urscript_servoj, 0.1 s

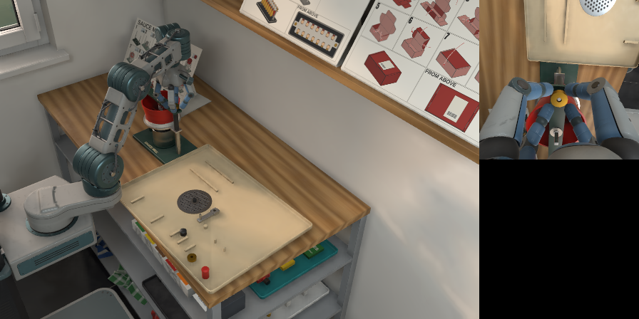R joints 17 -32 29 61 -69 90 -58, 583 120 233, 0 0 -100, -79 62 0, 34, tips 0 -27 157, 26 0 157, 0 26 157, -26 0 157. Torso joints 594. Base. Camera -183 -1283 1263, 47 62 -63, 80 -60 1
servoj([0.2924, -0.5510, 0.4985, 1.0724, -1.2060, 1.5728, -1.0138])
rq_move(201)
set_thumb([0.000, -0.027, 0.157])
set_index([0.026, 0.000, 0.157])
set_middle([0.000, 0.026, 0.157])
set_ring([-0.026, 0.000, 0.157])
set_torso([0.594])
set_base([0.000, 0.000, 0.0000])

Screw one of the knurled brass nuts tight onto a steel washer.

servoj([0.2979, -0.5594, 0.4983, 1.0727, -1.2070, 1.5724, -1.0013])
rq_move(210)
set_thumb([0.000, -0.022, 0.157])
set_index([0.022, 0.000, 0.157])
set_middle([0.000, 0.021, 0.157])
set_ring([-0.022, 0.000, 0.157])
